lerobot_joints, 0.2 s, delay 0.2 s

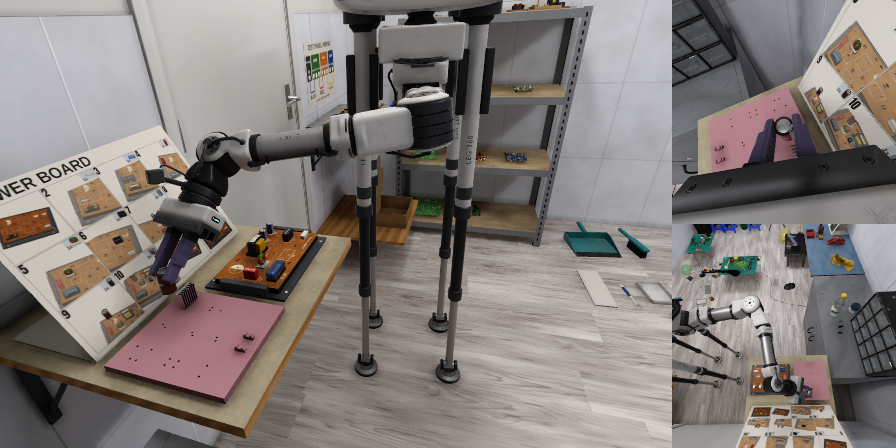R joints -5 96 97 95 133 69 -80, 796 -424 91, 70 -27 -66, -37 -93 -1, 23. Torso joints 634. Base. Camera 1258 -48 437, -87 -16 -47, -15 99 -6
{"j1.pos": -4.6, "j2.pos": 96.5, "j3.pos": 96.6, "j4.pos": 94.7, "j5.pos": 132.7, "j6.pos": 68.9, "j7.pos": -80.2, "grip.pos": 21, "t1.pos": 633.7, "forward.pos": 0.0, "left.pos": 0.0, "turn_left.pos": 0.0}

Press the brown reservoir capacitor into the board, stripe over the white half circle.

{"j1.pos": -16.1, "j2.pos": 98.1, "j3.pos": 96.3, "j4.pos": 109.5, "j5.pos": 130.4, "j6.pos": 56.8, "j7.pos": -70.6, "grip.pos": 13, "t1.pos": 633.8, "forward.pos": 0.0, "left.pos": -0.1, "turn_left.pos": 0.0}
